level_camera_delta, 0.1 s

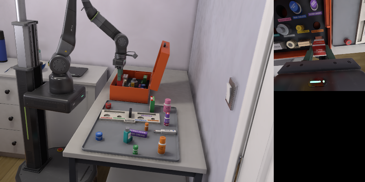R -69 545 1530, 0 100 0, -14 0 -99, 40. Camera 1511, 2 38 92, 100 -6 0

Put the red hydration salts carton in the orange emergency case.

R501521502501497499498
